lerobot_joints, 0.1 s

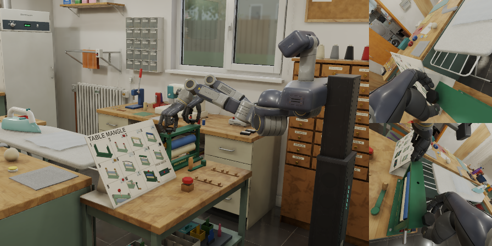R joints 12 80 -25 38 57 -91 -49, 676 -146 213, 0 1 -100, 50 87 0, 39, tips 15 20 124, 24 74 125, 6 74 125, -10 40 66, -21 39 60. L joints -44 87 65 49 -102 -86 55, 641 106 214, -1 0 -100, -50 -87 0, 39, tips 15 -19 124, 23 -74 125, 7 -74 125, -10 -40 66, -22 -39 60. Torso joints 553. Base. Camera -436 1483 644, 57 -79 -22, -81 -59 3
{"right_j1.pos": 12.3, "right_j2.pos": 79.8, "right_j3.pos": -25.0, "right_j4.pos": 38.0, "right_j5.pos": 57.2, "right_j6.pos": -90.8, "right_j7.pos": -49.1, "right_grip.pos": 40, "right_thumb_x.pos": 15.1, "right_thumb_y.pos": 20.0, "right_thumb_z.pos": 124.1, "right_index_x.pos": 24.0, "right_index_y.pos": 73.8, "right_index_z.pos": 125.1, "right_middle_x.pos": 6.1, "right_middle_y.pos": 73.9, "right_middle_z.pos": 125.0, "right_ring_x.pos": -9.7, "right_ring_y.pos": 40.0, "right_ring_z.pos": 65.9, "right_little_x.pos": -21.4, "right_little_y.pos": 38.9, "right_little_z.pos": 59.7, "left_j1.pos": -43.8, "left_j2.pos": 87.4, "left_j3.pos": 65.1, "left_j4.pos": 48.6, "left_j5.pos": -102.2, "left_j6.pos": -86.1, "left_j7.pos": 55.1, "left_grip.pos": 41, "left_thumb_x.pos": 15.3, "left_thumb_y.pos": -19.4, "left_thumb_z.pos": 124.1, "left_index_x.pos": 23.4, "left_index_y.pos": -73.9, "left_index_z.pos": 124.9, "left_middle_x.pos": 6.6, "left_middle_y.pos": -73.6, "left_middle_z.pos": 124.9, "left_ring_x.pos": -10.1, "left_ring_y.pos": -39.8, "left_ring_z.pos": 66.0, "left_little_x.pos": -21.7, "left_little_y.pos": -38.8, "left_little_z.pos": 59.7, "t1.pos": 553.0, "forward.pos": 0.0, "left.pos": 0.0, "turn_left.pos": 0.0}

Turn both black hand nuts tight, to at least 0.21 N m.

{"right_j1.pos": 12.3, "right_j2.pos": 79.8, "right_j3.pos": -25.0, "right_j4.pos": 38.0, "right_j5.pos": 57.1, "right_j6.pos": -90.8, "right_j7.pos": -48.9, "right_grip.pos": 34, "right_thumb_x.pos": 15.1, "right_thumb_y.pos": 25.0, "right_thumb_z.pos": 124.1, "right_index_x.pos": 24.0, "right_index_y.pos": 68.8, "right_index_z.pos": 125.1, "right_middle_x.pos": 6.1, "right_middle_y.pos": 68.9, "right_middle_z.pos": 125.0, "right_ring_x.pos": -9.7, "right_ring_y.pos": 39.9, "right_ring_z.pos": 65.8, "right_little_x.pos": -20.7, "right_little_y.pos": 39.0, "right_little_z.pos": 59.7, "left_j1.pos": -43.7, "left_j2.pos": 87.4, "left_j3.pos": 65.1, "left_j4.pos": 48.6, "left_j5.pos": -102.1, "left_j6.pos": -86.0, "left_j7.pos": 55.0, "left_grip.pos": 34, "left_thumb_x.pos": 15.3, "left_thumb_y.pos": -25.4, "left_thumb_z.pos": 124.1, "left_index_x.pos": 23.4, "left_index_y.pos": -68.9, "left_index_z.pos": 124.9, "left_middle_x.pos": 6.6, "left_middle_y.pos": -68.6, "left_middle_z.pos": 124.9, "left_ring_x.pos": -10.2, "left_ring_y.pos": -39.9, "left_ring_z.pos": 66.0, "left_little_x.pos": -21.5, "left_little_y.pos": -38.8, "left_little_z.pos": 59.8, "t1.pos": 553.0, "forward.pos": 0.0, "left.pos": 0.0, "turn_left.pos": 0.0}
